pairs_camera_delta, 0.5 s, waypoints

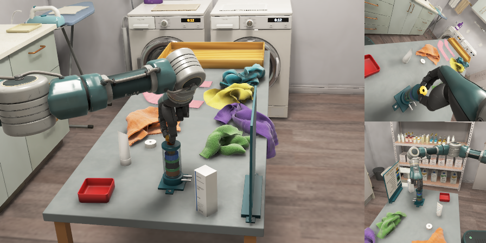R -28 34 1134, 5 91 41, -27 -39 88, 18, tips 16 31 124, 23 64 125, 6 64 124, -10 43 56, -22 42 51. Base. Camera 629, -5 -91 -41

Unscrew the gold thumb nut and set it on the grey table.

position x=+0 y=-5 z=-1 rotation rx=-1.8 ry=-33.1 rz=-14.6 grip=-15 thumb thumb_x=+0 thumb_y=+14 thumb_z=-4 index index_x=-1 index_y=-7 index_z=-3 middle middle_x=+0 middle_y=-5 middle_z=-2 ring ring_x=+0 ring_y=+0 ring_z=+0 little little_x=+0 little_y=+0 little_z=+0 | base forward=+0 left=+0 turn_left=+0.0
